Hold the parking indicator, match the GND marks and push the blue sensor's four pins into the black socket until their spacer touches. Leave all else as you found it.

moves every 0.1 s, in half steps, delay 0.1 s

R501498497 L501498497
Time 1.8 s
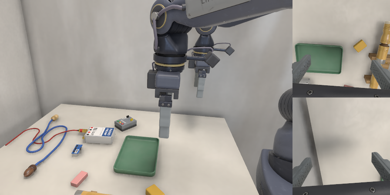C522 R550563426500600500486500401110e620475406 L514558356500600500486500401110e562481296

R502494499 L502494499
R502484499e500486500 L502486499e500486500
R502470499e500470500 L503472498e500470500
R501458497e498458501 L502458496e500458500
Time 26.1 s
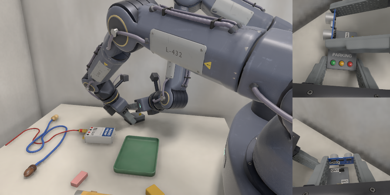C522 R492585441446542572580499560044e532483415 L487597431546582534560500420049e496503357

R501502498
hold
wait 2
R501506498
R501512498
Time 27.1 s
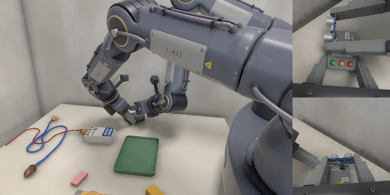C522 R492587441445541573580499560044e531486415 L487597431546582534560500420049e496504357

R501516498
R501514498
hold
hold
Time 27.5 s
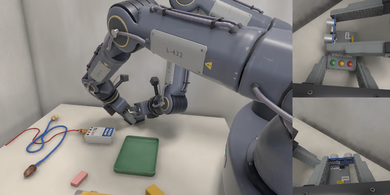C522 R492587441445541573580499560044e530488415 L487597431546582534560500420049e496504357

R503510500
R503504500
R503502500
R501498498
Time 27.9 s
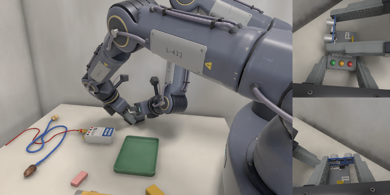C522 R492587441445541573580499560044e530487415 L487597431546582534560500420049e496504357

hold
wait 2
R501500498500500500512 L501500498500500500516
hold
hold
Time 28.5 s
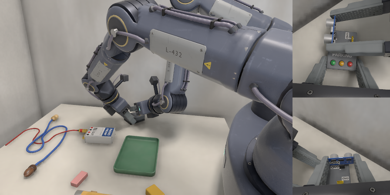C522 R492587441446542573580499560044e531486415 L487597431546582534560500420049e496503357

hold
hold
hold
R503496500 L501496498
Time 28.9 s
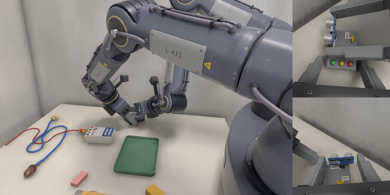C522 R492588441446542572580499560056e531487415 L487597431546582534560500420065e496504357

R505488494 L497486495
R509476489 L492474491
R511460483 L486454488
R515448479e521456497 L484438484
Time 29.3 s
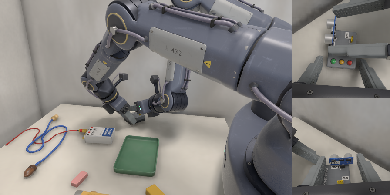C522 R493585440446542572580499560056e532484414 L486595430546582534560500420065e496502356

R520436473e528446495 L483418486
R524430471e533440491 L487412487
R519440474 L494424492
R515454482 L497442495
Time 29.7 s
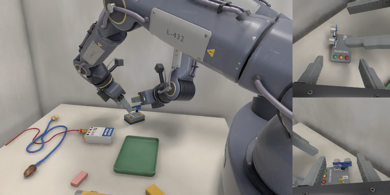C522 R496573435446542572580499560056e537473413 L483580427546582535560500420065e496492352

R508476491 L500470497
hold
hold
hold
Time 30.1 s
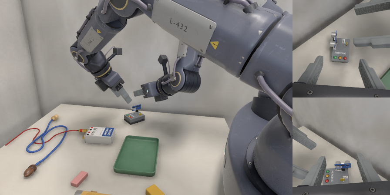C522 R498567433446543572580499560056e541468412 L482572427546582534560500420065e497487351

hold
hold
hold
hold
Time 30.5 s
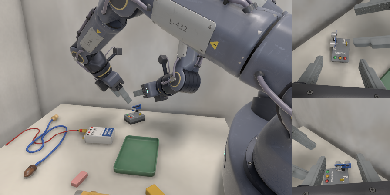C522 R498567433446542572580499560056e541468412 L482572427546582534560500420065e497487351

hold
hold
hold
hold
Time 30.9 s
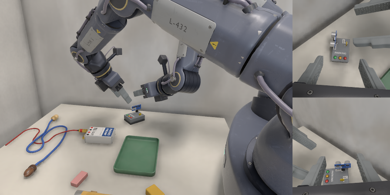C522 R498567433446542572580499560056e541468412 L482572427546582534560500420065e497487351

done
